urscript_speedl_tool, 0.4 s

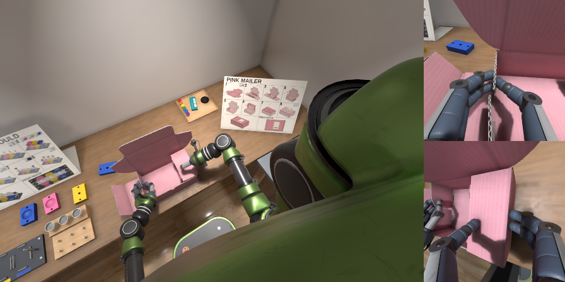R -114 824 342, -53 84 9, 71 39 59, 52, tips 0 -35 146, 12 34 146, -12 33 147. L -335 857 253, -45 43 78, 87 3 49, 0, tips 0 7 144, 12 -7 146, -12 -6 145. Base. Camera 915, 0 87 50, 100 0 0

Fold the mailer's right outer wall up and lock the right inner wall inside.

speedl(in_tool([0.002, 0.000, 0.002, 0.00, 0.00, 0.00]), a=5) # right
rq_move(157) # right
set_thumb([0.000, 0.004, -0.002]) # right
set_index([0.000, -0.004, 0.003]) # right
set_middle([0.000, 0.000, 0.000]) # right
speedl(in_tool([0.000, 0.000, 0.000, 0.00, 0.00, 0.00]), a=5) # left
rq_move(255) # left
set_thumb([0.000, 0.000, 0.000]) # left
set_index([0.000, 0.000, 0.000]) # left
set_middle([0.000, 0.000, 0.000]) # left
set_base([0.000, 0.000, 0.000])
